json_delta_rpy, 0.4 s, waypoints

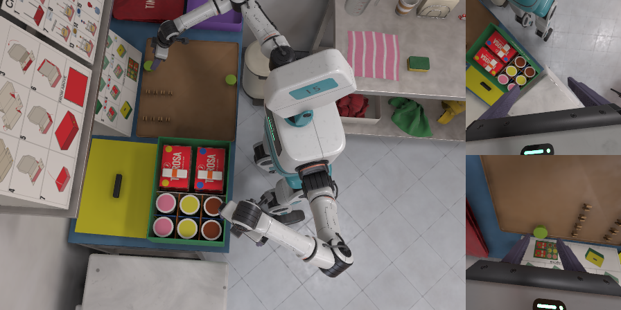R 520 -524 108, 35 -10 -93, 27 96 1, 70. L 336 329 494, 0 0 -100, -64 77 0, 128. Base. Camera 434 482 1836, -9 -28 -96, -98 22 3

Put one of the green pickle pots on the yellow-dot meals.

{"right": {"position": {"x": 13.1, "y": -13.6, "z": -30.6}, "rotation": {"roll": -0.4, "pitch": -0.3, "yaw": -0.1}}, "left": {"position": {"x": 0.2, "y": 0.3, "z": -0.2}}, "base": {"forward": -0.1, "left": 0.0, "turn_left": 0.0}}
